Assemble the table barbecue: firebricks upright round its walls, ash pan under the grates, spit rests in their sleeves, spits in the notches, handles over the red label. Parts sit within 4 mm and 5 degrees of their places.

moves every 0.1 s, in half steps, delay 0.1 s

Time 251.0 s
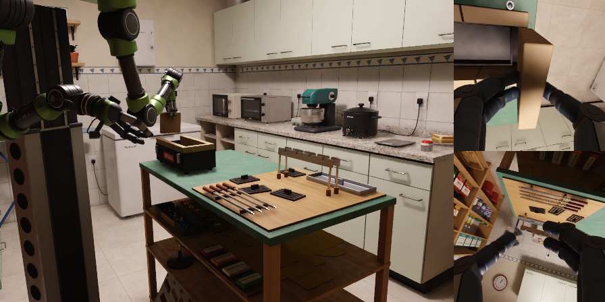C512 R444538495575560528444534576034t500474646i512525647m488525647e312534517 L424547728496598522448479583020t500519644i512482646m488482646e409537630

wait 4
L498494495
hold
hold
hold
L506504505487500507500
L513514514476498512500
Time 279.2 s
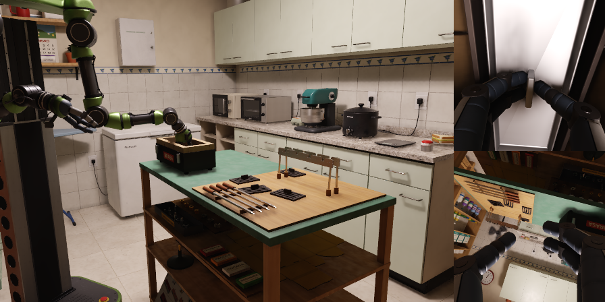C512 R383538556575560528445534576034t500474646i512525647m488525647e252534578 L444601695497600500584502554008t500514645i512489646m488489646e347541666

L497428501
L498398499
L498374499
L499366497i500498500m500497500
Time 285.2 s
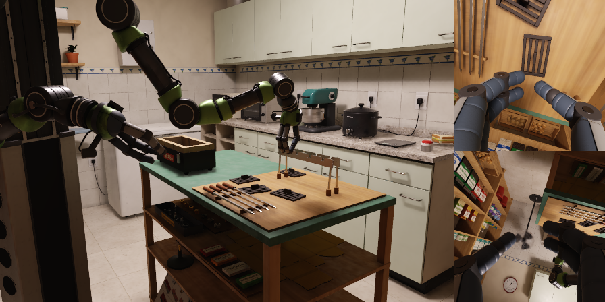C512 R463538436575560529444534575034t500474646i512525647m488525647e331533456 L557564563492599492573511567012t500515645i512486646m488486646e465528548

L496612495
L496622495
L495626497501502498500
L495622497
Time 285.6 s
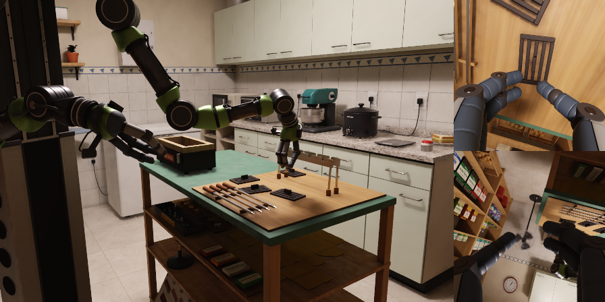C512 R463538435575560529443534575034t500474646i512525647m488525647e331534456 L557581562491599492573511567018t500518645i512483646m488483647e463529548

L495606497
L495584497
L496562498
L496548498
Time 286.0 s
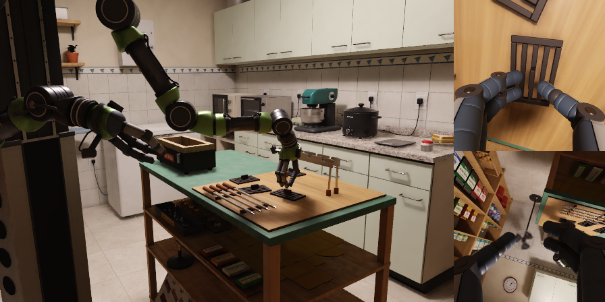C512 R463538436575560529444534575034t500474646i512525647m488525647e331533456 L557597562492599493574511567018t500518645i512483646m488483647e463530547

L498530499
hold
hold
Lt500500501
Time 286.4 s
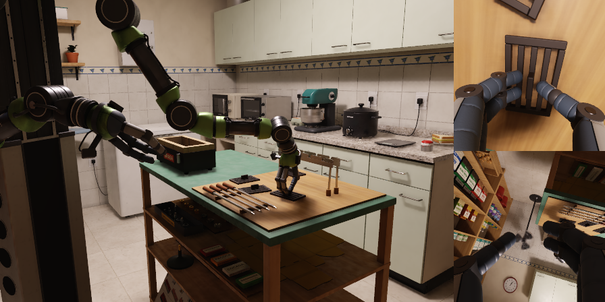C512 R463538436575560529444534575034t500474646i512525647m488525647e331533456 L557602562492599493574511567017t500517645i512483646m488483647e464529547

hold
Lt500501501
Lt500498501i500503500m500504500
Lt500496500i500504500m500505500
Li500504500
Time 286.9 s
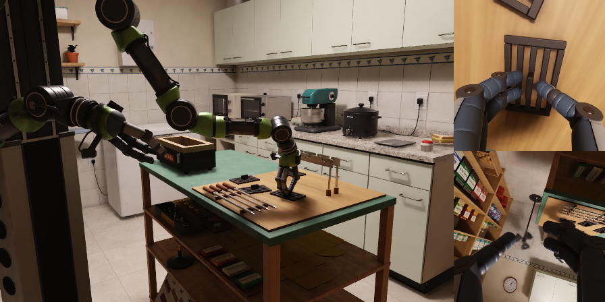C512 R463538436575560529444534575034t500474646i512525647m488525647e331533456 L557602562493599493574510567015t500516645i512484646m488485647e464529547

Lt500495500i500504500m500505500
Lt500496500i500504500m500505500
Lt500496500i500504500m500505500
Lt500502500i500504500m500500499
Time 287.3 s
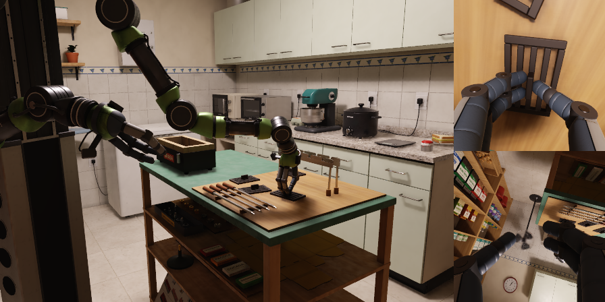C512 R463538436575560529444534575034t500474646i512525647m488525647e331534456 L557602562492599493574510567005t500511645i512489647m488490647e464529547

Lt500499500i500501500m500502499
Lt500489495i500507497m500510496
Lt500479490i500515493m500517493
Lt500473484i500520489m500522489
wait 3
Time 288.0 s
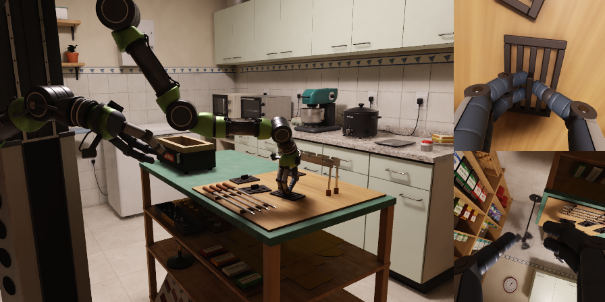C512 R463538436575560529444534575034t500474646i512525647m488525647e331533456 L557602562492599493574511567002t500510644i512491646m488491646e464529547

L496494500t500475486
L496480500
L498458499
L500420500
L500388500
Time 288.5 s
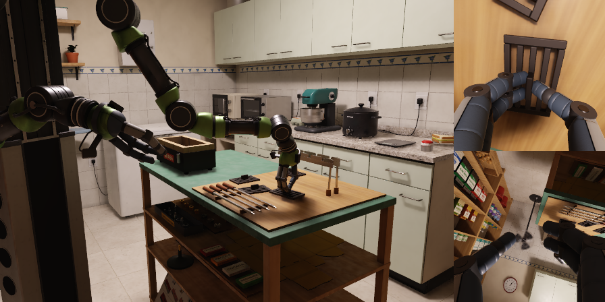C512 R463538436575560529443534575034t500474646i512525647m488525647e331533456 L557600562492599493574511567002t500510644i512491646m488491646e463530547

L498364499
L498354499
L498352499
L494356503499498502500
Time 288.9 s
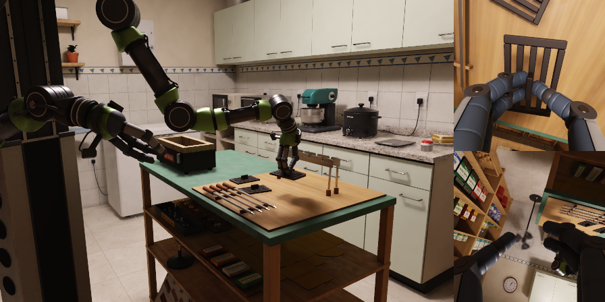C512 R463538436575560529444534575034t500474646i512525647m488525647e331533456 L557580562493599493574510567002t500510644i512491646m488491646e462530547

L474378525499492502500
L451406551499482502500
L424444580498472499500
L408470599498466499500
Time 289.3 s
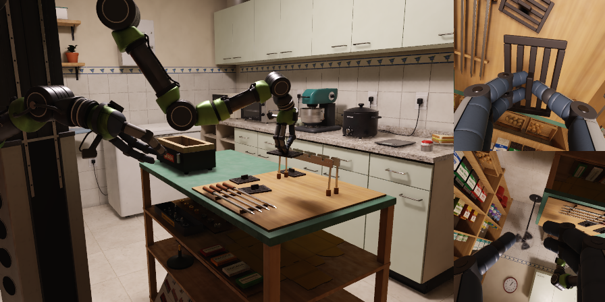C512 R463539435575560529443534575034t500474646i512525647m488525647e331533456 L553562566493599492570511571002t500510644i512491646m488491646e463530548

L398488609498462499500
L393498614498460499500
L392502613500460500500
L392502613501460498500
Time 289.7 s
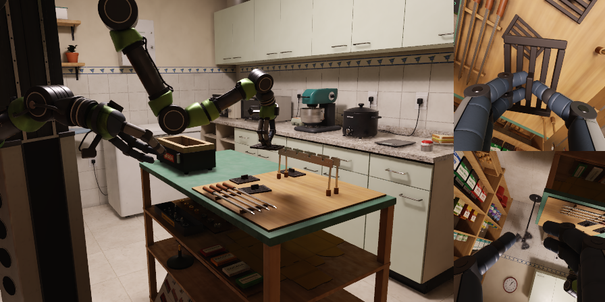C512 R463538436575560529443534575034t500474646i512525647m488525647e331533456 L538560583496599490554511583002t500510644i512491646m488491646e454533553

L392500613501460498500
L392500613501460498500
L392500613500460500500
L393500614500460500500
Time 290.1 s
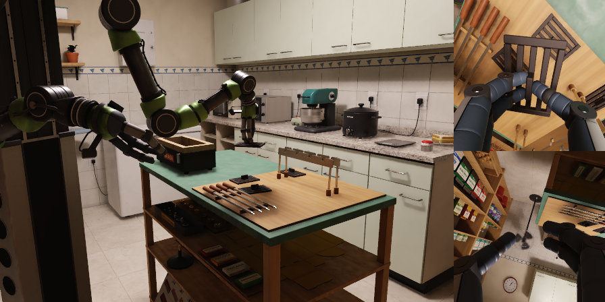C512 R463538436575560529443534575034t500474646i512525647m488525647e331534456 L522561601499599489535511593002t500510644i512491646m488491646e445536556

L393500614501460498500
L393500614501460498500
L392502613501460498500
L392500613501458498500
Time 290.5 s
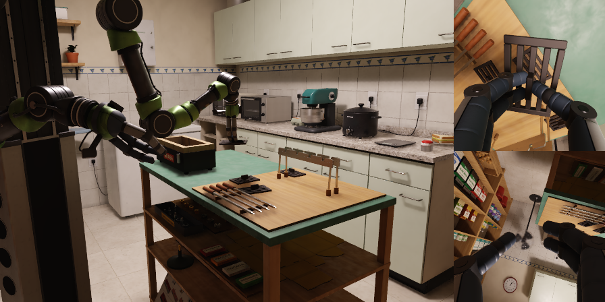C512 R463538436575560529443534575034t500474646i512525647m488525647e331534456 L506562619502599489514511598002t500510644i512491646m488491646e439537560

L392500613501458498500
L392500613501460498500
L392500613503460499500
L392502613503460499500
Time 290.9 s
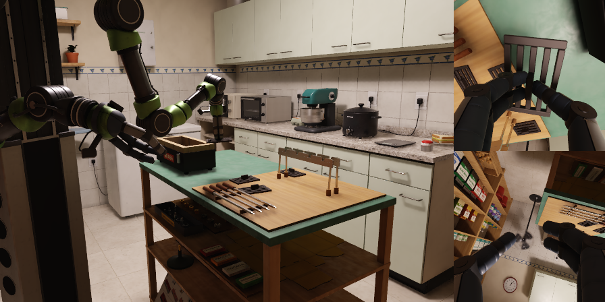C512 R463538436575560529443534575034t500474646i512525647m488525647e331534456 L490563638506599489492511599002t500510644i512491646m488491646e436537564

L392500613503460499500
L393500611501460498500
L393500611501460498500
L393500614503460499500
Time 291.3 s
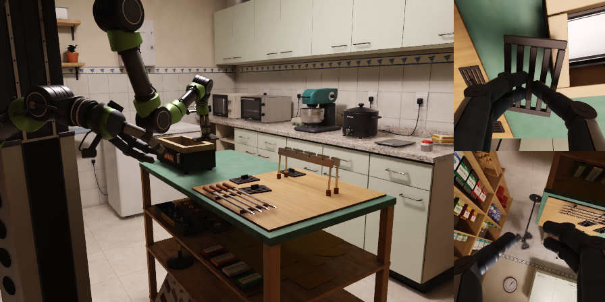C512 R463538436575560529443534575034t500474646i512525647m488525647e331534456 L473563656509599491471511595002t500509644i512491646m488491646e434536572

L393500614503458499500
L397500607503462499500
L424498577502472501500
L455496542502484501500
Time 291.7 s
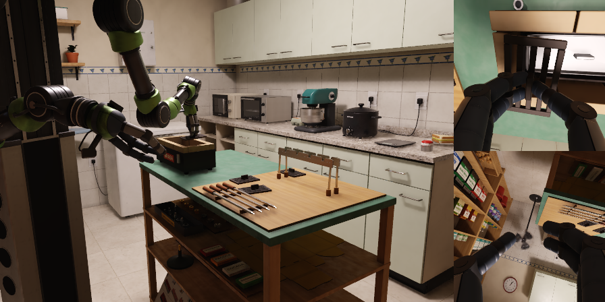C512 R463538436575560529443534575034t500474646i512525647m488525647e331534456 L458564673512599494452511587002t500509644i512491646m488491646e432532582

Lt500476487i500521489m500522489
hold
hold
hold
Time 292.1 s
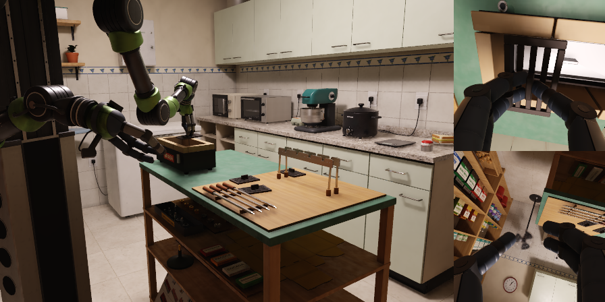C512 R463538436575560529444534575034t500474646i512525647m488525647e331534456 L454564677512599495447511584002t500510644i512491646m488491646e431530586

hold
hold
hold
L501496498
hold
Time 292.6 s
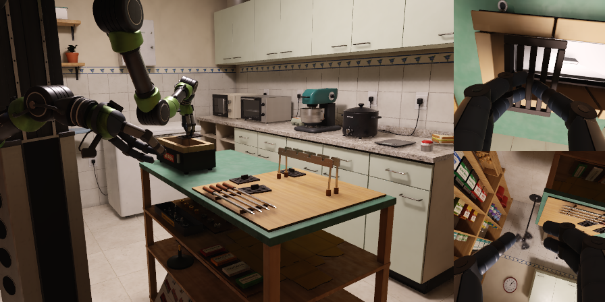C512 R463538436575560529444534575034t500474646i512525647m488525647e331534456 L454564677511599495447510584002t500510644i512491646m488491646e431530586

hold
L503516499500500496500
L504534500499502493500
L504536500
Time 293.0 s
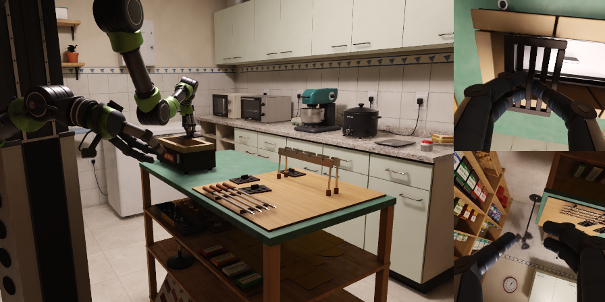C512 R463538436575560529444534575034t500474646i512525647m488525647e331534456 L455565677512599495448511584002t500510644i512491646m488491646e431530586

hold
L501506498499500497500
hold
hold
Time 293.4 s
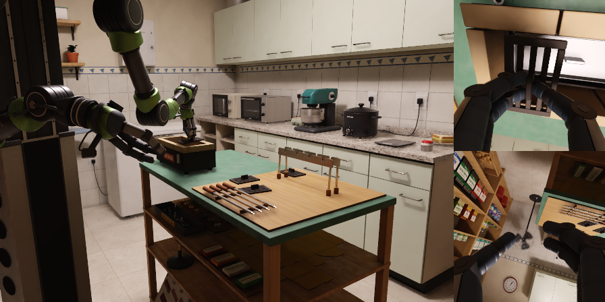C512 R463538436575560529444534575034t500474646i512525647m488525647e331534456 L455569677515599494448513585002t500510644i512491646m488491646e431531585

hold
L496496500
hold
L496504500
L496510498
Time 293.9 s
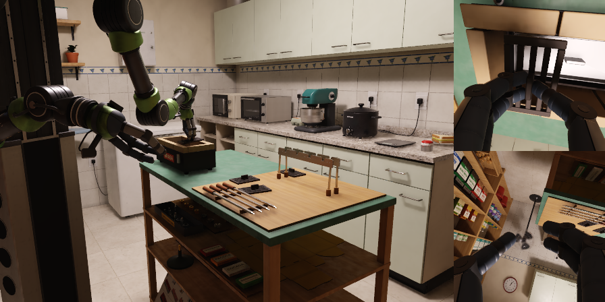C512 R463538436575560529444534575034t500474646i512525647m488525647e331534456 L455570678515599494448513585002t500510644i512491646m488491646e431531585

L496514498
L496514498499500502500
L498514499497500505500
L501516498494500508500
